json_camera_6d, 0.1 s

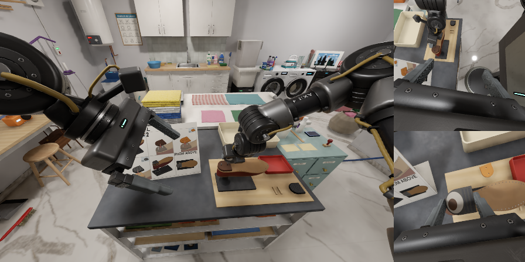R 156 116 601, -3 39 92, 100 -4 5, 61. L -54 54 259, 64 51 57, -1 75 -66, 110. Base. Camera 664, 0 -80 -60
{"right": {"position": [0.156, 0.116, 0.601], "rotation": [-0.058, -0.921, 0.385, 0.998, -0.040, 0.052], "gripper": 0.061}, "left": {"position": [-0.054, 0.054, 0.259], "rotation": [0.765, -0.416, -0.491, -0.014, 0.752, -0.659], "gripper": 0.110}, "base": [0.000, 0.000, 0.000]}

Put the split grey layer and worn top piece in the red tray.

{"right": {"position": [0.208, 0.108, 0.613], "rotation": [-0.064, -0.924, 0.377, 0.997, -0.045, 0.058], "gripper": 0.051}, "left": {"position": [-0.052, 0.054, 0.259], "rotation": [0.767, -0.415, -0.490, -0.014, 0.752, -0.659], "gripper": 0.110}, "base": [0.000, 0.000, 0.000]}
